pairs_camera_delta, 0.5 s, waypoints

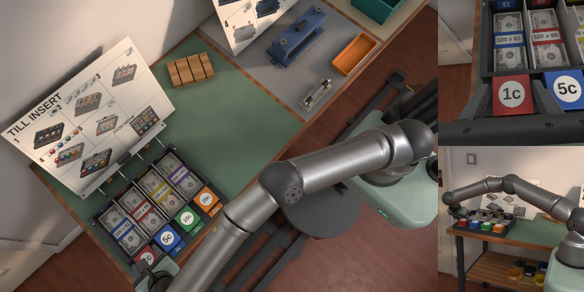R -206 318 927, -47 -18 86, 70 -68 24, 64. Base. Camera 1038, 1 -33 -94

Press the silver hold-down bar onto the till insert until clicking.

position x=-19 y=-75 z=-25 rotation rx=+0.0 ry=+0.1 rz=+0.0 | base forward=-1 left=+0 turn_left=+0.0
